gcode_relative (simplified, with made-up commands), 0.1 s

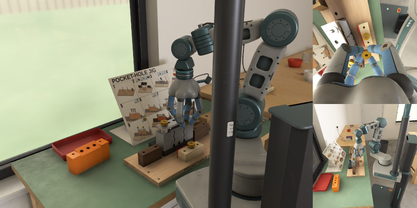R 350 76 154, 1 0 -100, -78 63 -1, 23, tips 0 -17 157, 23 0 157, 0 26 157, -19 0 157. Base. Camera -545 455 609, 89 -27 -37, -31 -95 -4

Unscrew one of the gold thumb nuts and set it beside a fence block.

G91 G1 X-16.0 Y11.2 Z-9.0 A-0.2 B0.0 C-9.6 S8.4
